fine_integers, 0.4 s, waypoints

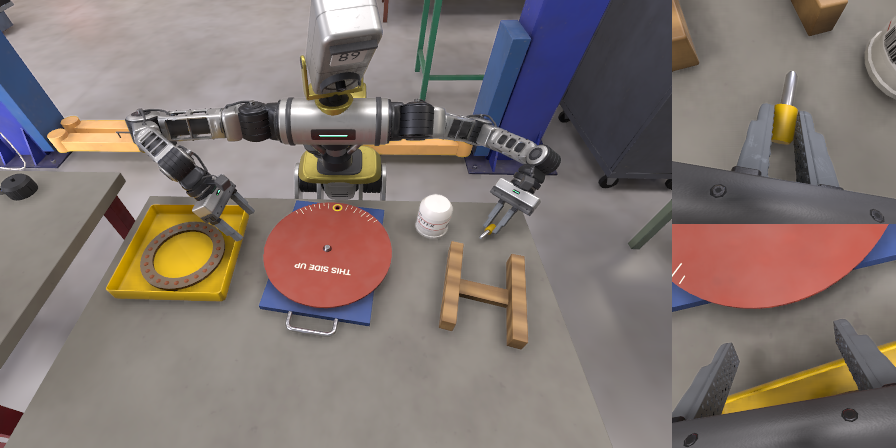R 323 -223 102, 7 52 -85, 99 -13 0, 80. L 260 432 30, 49 -51 -71, -72 -69 0, 18. Base. Camera 881 70 762, -65 -6 -76, -6 100 -4
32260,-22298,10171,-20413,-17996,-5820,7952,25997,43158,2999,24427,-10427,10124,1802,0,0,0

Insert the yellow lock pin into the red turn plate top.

32275,-22317,10190,-20412,-17994,-5825,7952,25618,41917,14867,26123,-11152,7358,0,-10,0,0
